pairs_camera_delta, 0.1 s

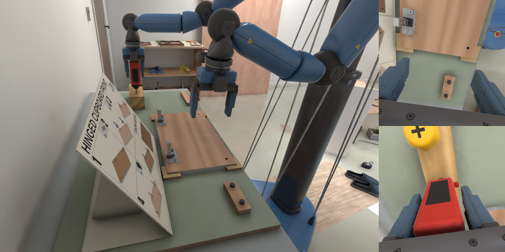R -259 -246 1022, -5 87 49, 97 -8 23, 58. L 62 -41 611, -8 85 51, 97 -4 22, 94. Base. Camera 483, 4 -87 -49

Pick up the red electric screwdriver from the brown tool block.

R: position x=+0 y=+0 z=+0 rotation rx=+0.4 ry=+0.2 rz=-0.2 grip=-40 | L: position x=+0 y=+0 z=+0 | base forward=+0 left=+0 turn_left=+0.0
